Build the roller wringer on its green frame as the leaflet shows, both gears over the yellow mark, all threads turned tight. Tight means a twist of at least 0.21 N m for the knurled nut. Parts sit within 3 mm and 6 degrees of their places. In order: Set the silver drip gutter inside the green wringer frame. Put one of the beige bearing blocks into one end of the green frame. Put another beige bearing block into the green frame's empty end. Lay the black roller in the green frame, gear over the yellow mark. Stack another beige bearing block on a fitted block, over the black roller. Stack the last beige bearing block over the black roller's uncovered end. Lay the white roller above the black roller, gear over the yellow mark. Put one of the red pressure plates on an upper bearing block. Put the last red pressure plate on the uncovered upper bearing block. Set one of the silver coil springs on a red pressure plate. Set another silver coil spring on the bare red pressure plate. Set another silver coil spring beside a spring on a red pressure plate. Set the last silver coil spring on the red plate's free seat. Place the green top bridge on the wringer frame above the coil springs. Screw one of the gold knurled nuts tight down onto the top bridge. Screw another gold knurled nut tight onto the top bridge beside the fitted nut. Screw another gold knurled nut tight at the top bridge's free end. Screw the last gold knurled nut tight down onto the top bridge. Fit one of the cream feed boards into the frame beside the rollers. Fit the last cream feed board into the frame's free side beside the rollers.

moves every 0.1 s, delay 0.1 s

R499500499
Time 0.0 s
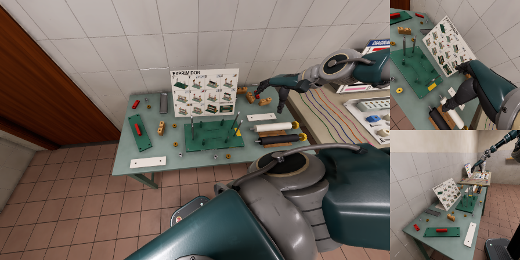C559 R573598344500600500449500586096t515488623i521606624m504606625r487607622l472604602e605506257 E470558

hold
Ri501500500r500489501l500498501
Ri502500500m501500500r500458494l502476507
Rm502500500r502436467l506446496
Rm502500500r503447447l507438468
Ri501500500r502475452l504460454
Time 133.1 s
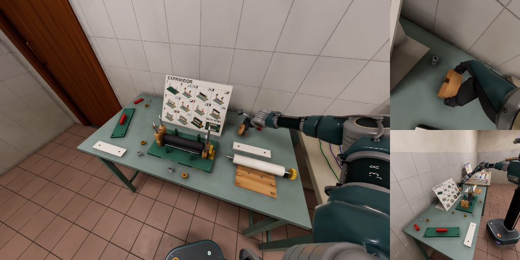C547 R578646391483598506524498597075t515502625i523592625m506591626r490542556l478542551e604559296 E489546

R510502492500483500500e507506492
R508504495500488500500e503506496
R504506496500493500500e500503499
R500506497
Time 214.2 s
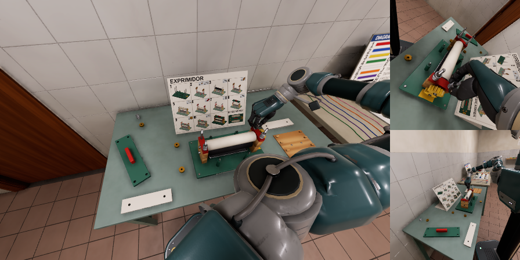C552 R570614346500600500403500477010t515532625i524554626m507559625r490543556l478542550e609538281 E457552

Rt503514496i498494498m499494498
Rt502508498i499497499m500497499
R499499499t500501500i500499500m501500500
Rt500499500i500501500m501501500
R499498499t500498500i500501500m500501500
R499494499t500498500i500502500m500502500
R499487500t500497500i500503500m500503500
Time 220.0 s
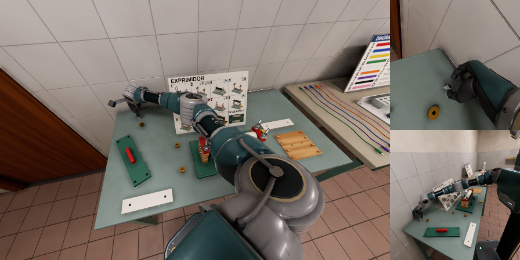C552 R410642393500600500438500578029t515525625i524568626m506570625r490540566l479539559e499582335 E457552

R500512498t500505500i500493500m500495500
R500508498t500505500i500493500m500495500
Rt499505500i500492500m500495500
Rt499506500i500492500m500495500
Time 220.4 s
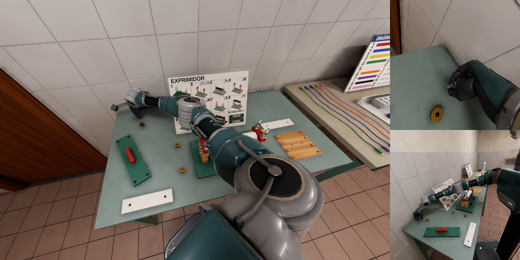C552 R410647393500600500438499578017t515530625i524560626m506564625r490540566l479539559e498583334 E457552

Rt500503500m500495500
Rt500501499i500498499m500495500
Rt501504499i500496499m500499500
Rt501510498i499494498m500498499r500500499l500500499
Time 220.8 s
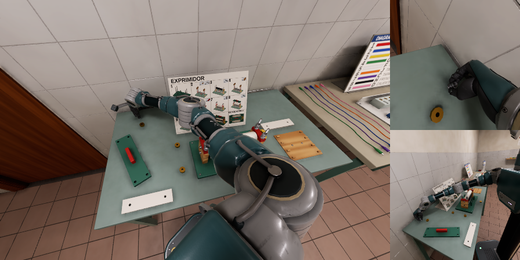C552 R410646393500600501438499578012t515531625i524556626m506560626r490540566l479539559e498583334 E457552

Rt501515496i498492498m500497498r500500497l500500497
R501497498t501513497l501500497
R501491498m500495498r500500497
R500485499r500500497l501501498
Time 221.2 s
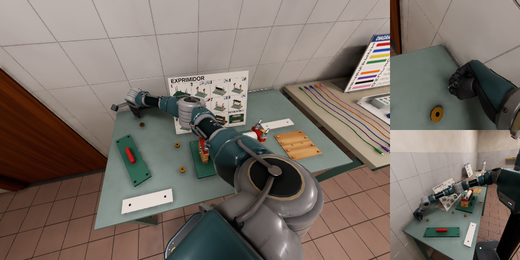C552 R410645393500600500438499578010t514533625i524556627m506561626r490540563l479539557e499583334 E457552

R500486499l501500498
R500490498r500500497l500500498
Rt503511496r500500497l500500498
hold
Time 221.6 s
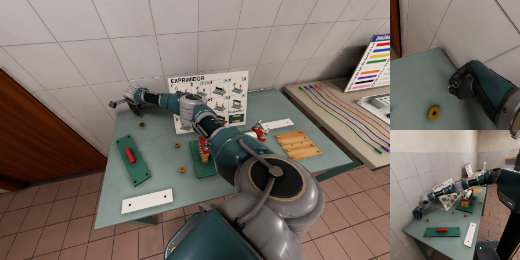C552 R410641393500600501438499578010t514533625i524555627m507561626r490540559l479540554e499581335 E457552

Rr500501497l500501498
hold
R502498497500499500500
R511493491500495500500m499495497r499501499l500501499
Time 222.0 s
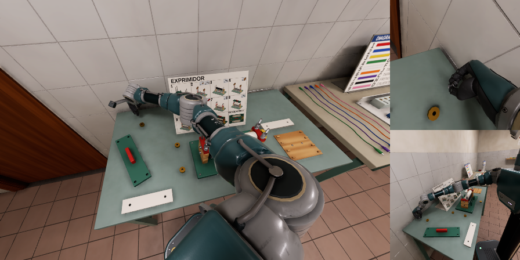C552 R411641393500600500437499577010t514533624i524555627m506561626r490541557l479541552e500581335 E457552

R524488484500489500500
R538482476500483500500t502512497i499492497r500501499l500501499
R546477470500478500500t502514496m500494498r500502499e566492513
R550474467499476500500t502515496i498491497
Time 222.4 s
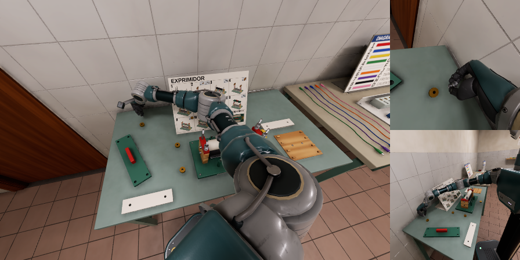C552 R425634384499600501421499562009t514533624i525555626m506560625r490542556l478542551e523580341 E457552

R550474466499475500500
R550475465499475499500t503514496
R551474465499475499500i497491496m500494497
R551474466499474500500
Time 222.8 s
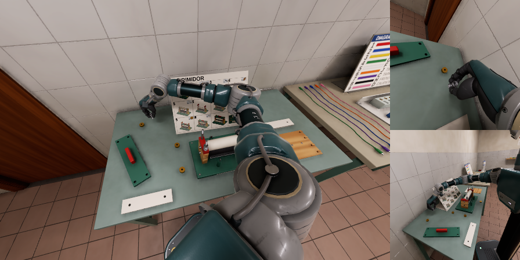C552 R449622368499600501403499525009t514534624i524555626m506560625r490543556l478542551e549574341 E457552

R551474466499474500500
R551474466499475500500
R551474466499475499500
R551474466499475499500
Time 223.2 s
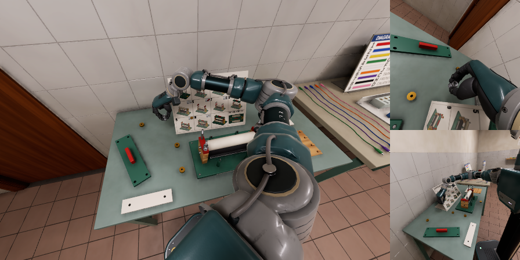C552 R468612356499600501400499493009t514534624i524555626m506560625r490543556l478542551e570567334 E457552

R550474466499475500500
R550474466499474500500
R550474466499475499500
R547475468499476499500
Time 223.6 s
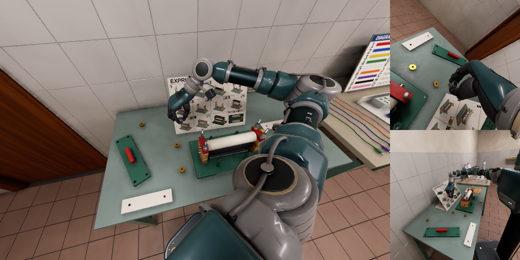C552 R490602342499600501410500457009t514534624i524555626m506560625r490543556l478542551e585557324 E457552

R543478471499478500500
R536482476499482500500e520487479
R528487481499486500500
R517497488500491500500
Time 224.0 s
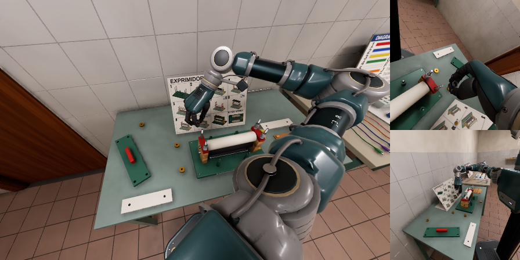C552 R506594333499600501425500434009t514534624i524555626m506560625r490543556l478542551e594550315 E457552

R508505494500496499500
R503505497t504512496i498491497m500495498
Rt504510497i499492497m500496498
hold
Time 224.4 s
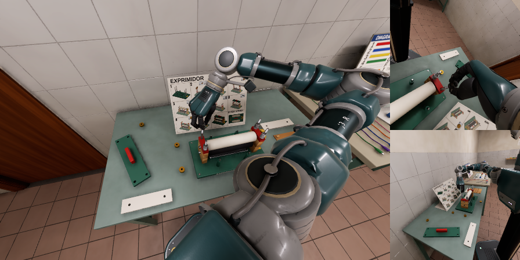C552 R508596331500600501427500432009t515533624i525555626m506560625r490543556l478542551e595549313 E457552

hold
R499499499500499500500m500497499
R499500499
R499504500
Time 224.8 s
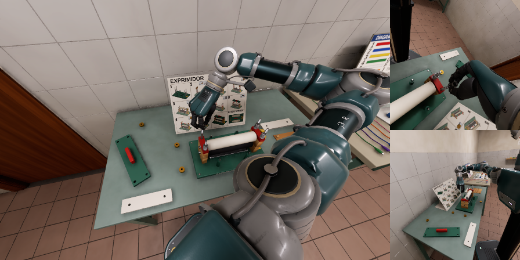C552 R508596331500600501428500431009t515533624i525555626m506560625r490543556l478542551e595550314 E457552

R500508500499501500500
R500510500
R500511499
R500512499
